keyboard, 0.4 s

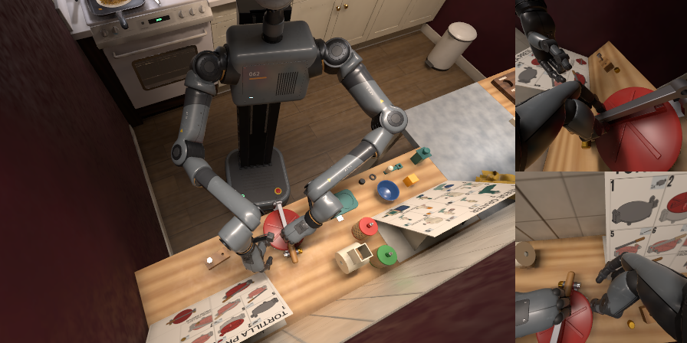R 68 926 167, 45 78 45, 0 50 -87, 18, tips 17 22 123, 26 70 125, 6 44 75, -13 40 67. L 153 1010 242, -6 100 -4, 84 7 54, 1, tips 16 -33 123, 24 -57 125, 6 -45 64, -14 -42 56. Base. Camera 1070, 3 89 45, 100 -4 0

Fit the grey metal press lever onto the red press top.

L> f1 x1 thumb -5 1 1 index 0 -1 1
